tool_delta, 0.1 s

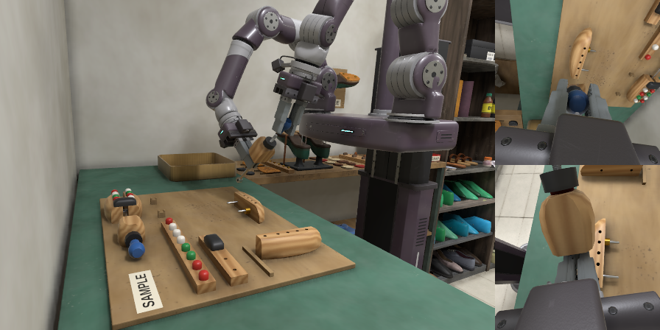R 19 160 845, 46 71 -54, -77 1 -64, 7. L 89 59 760, -26 96 12, -85 -17 -49, 27. Base. Camera 298, 1 19 98, 100 -3 0

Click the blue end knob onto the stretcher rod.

R500500500500500500493 L495501510500499501473 B500500500
